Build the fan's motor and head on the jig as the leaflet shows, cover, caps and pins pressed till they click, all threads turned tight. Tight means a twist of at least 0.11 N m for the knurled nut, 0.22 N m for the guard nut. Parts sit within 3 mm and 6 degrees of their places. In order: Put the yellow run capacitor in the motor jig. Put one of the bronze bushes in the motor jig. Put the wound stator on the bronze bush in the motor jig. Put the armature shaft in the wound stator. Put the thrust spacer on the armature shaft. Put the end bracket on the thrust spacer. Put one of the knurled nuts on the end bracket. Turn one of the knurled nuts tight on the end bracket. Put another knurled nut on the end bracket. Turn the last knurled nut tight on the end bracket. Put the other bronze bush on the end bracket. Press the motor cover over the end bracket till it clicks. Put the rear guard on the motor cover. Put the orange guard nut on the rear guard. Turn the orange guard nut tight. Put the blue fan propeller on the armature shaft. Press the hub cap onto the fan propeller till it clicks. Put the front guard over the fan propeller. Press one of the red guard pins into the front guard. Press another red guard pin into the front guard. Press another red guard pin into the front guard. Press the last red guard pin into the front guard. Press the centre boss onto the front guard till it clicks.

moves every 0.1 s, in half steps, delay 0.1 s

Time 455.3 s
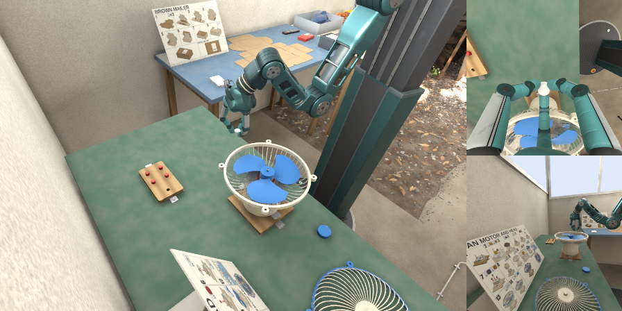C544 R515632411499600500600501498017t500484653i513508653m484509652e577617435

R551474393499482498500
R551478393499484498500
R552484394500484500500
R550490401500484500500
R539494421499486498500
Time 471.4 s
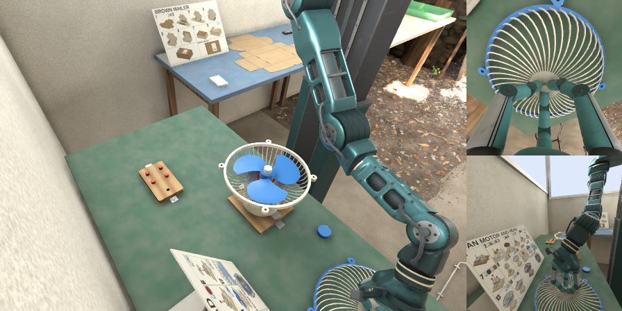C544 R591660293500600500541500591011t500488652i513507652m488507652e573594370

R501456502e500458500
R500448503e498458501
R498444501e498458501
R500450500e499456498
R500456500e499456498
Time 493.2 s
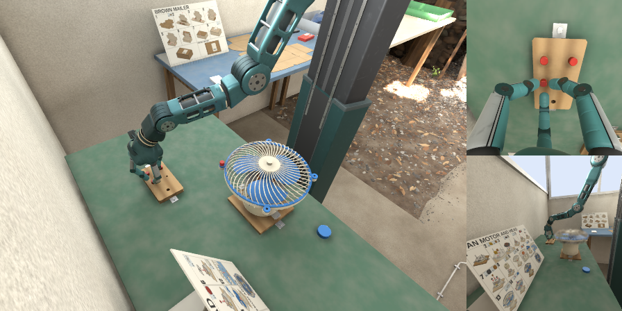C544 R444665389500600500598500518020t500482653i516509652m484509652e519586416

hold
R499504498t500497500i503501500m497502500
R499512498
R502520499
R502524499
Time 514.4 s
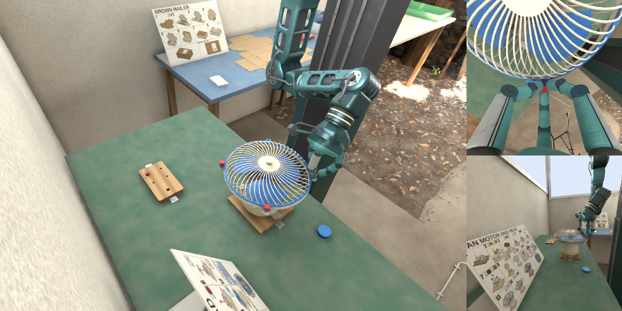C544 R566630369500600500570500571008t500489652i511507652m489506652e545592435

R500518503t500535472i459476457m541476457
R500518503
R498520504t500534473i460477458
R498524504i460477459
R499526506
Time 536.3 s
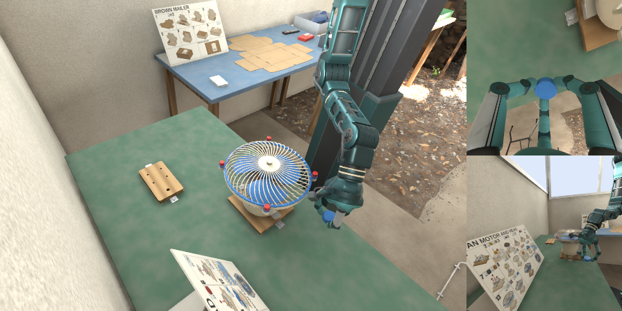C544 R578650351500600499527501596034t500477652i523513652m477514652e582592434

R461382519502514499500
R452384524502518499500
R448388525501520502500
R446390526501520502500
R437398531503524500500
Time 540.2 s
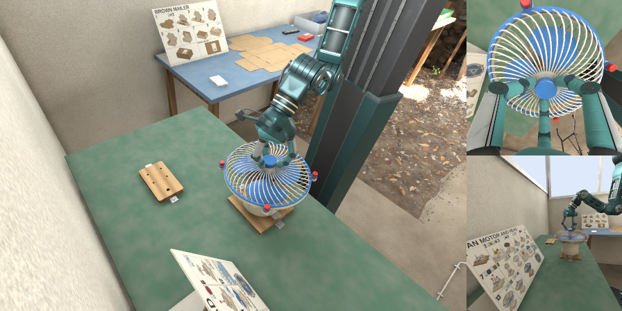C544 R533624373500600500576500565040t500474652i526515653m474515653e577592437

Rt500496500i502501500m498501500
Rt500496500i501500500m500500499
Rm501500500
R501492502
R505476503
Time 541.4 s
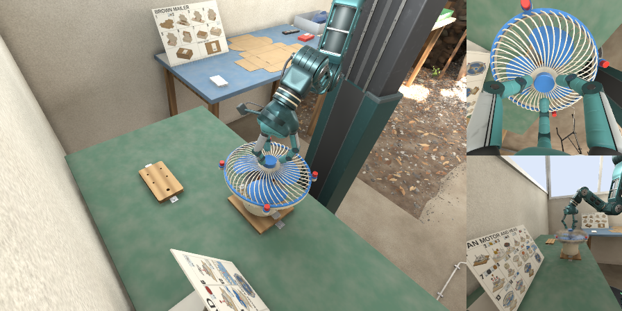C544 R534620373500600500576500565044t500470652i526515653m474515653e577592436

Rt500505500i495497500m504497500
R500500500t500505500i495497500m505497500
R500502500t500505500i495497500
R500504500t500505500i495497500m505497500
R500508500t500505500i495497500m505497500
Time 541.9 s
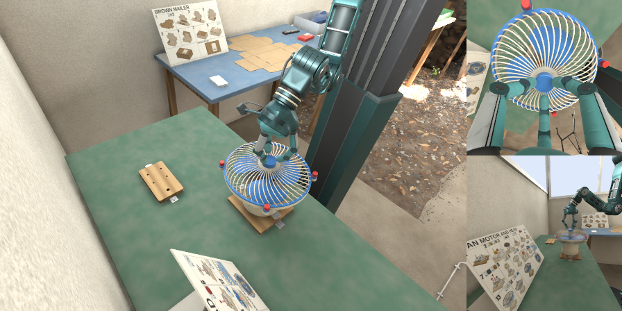C544 R534620373500600500576500565029t500477652i519511653m480512653e577592436

R501516502t500505500i495497500m505497500
R503522503t500505500i495497500m505497500
R504530505t500502500m501499499
R504532505t500500499i495497500
Rt500500499
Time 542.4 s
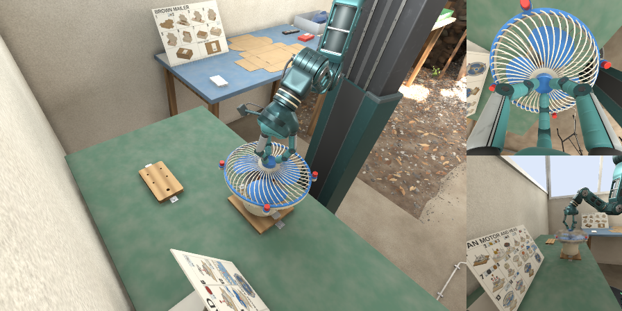C544 R534621373499600499576502565022t500481653i515509652m481511653e578592437

hold
Rm501499499
hold
R502510499t500495500i509505502m498501500
R502474499t500488499i517510501m492505499
R499436498t500480499i525515501m486508500
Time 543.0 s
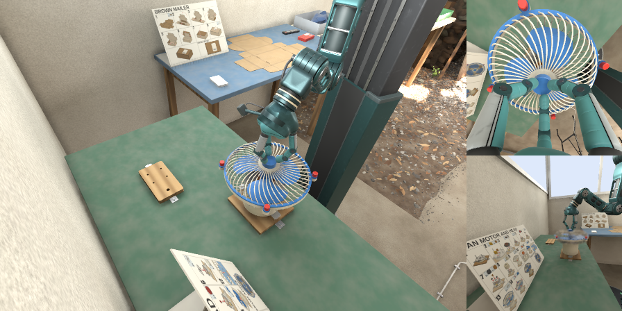C544 R534621374500600500576500565025t500478653i515508652m480512653e577592436

R497412500t500481500i521512500m484509500
R500418503i512507500
R503434503i504502500
R500458500t500499500
R499482498
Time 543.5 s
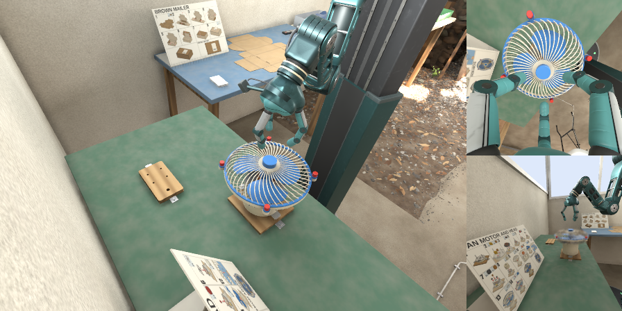C544 R534602374500600499576501565070t500457653i538522652m463521652e572590427

R499496498
hold
hold
hold
hold
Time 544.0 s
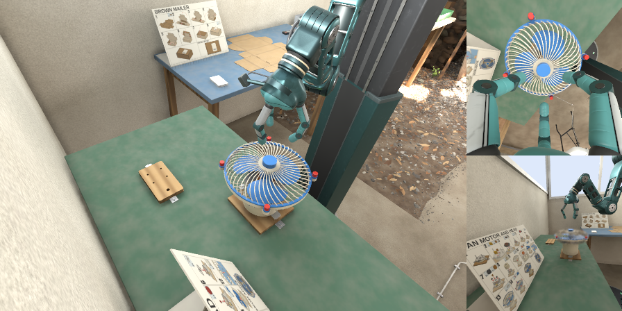C544 R534601374500600500576500565070t500457652i538522652m463521652e571590426

hold
hold
hold
hold
hold
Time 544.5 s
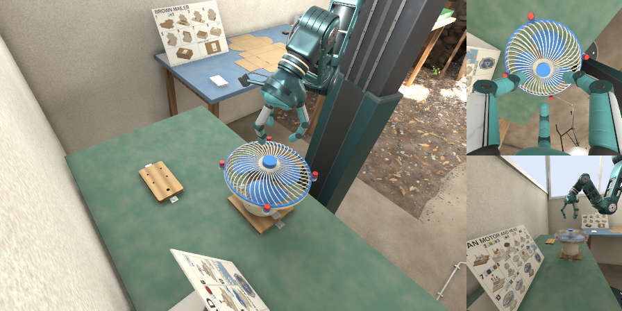C544 R534601374500600500576500565070t500457652i538522652m463521652e571590426

hold
hold
hold
hold
hold
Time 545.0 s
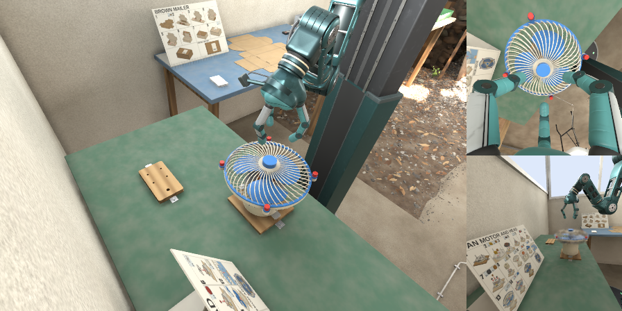C544 R534601374500600500576500565070t500457652i538522652m463521652e571590426

done
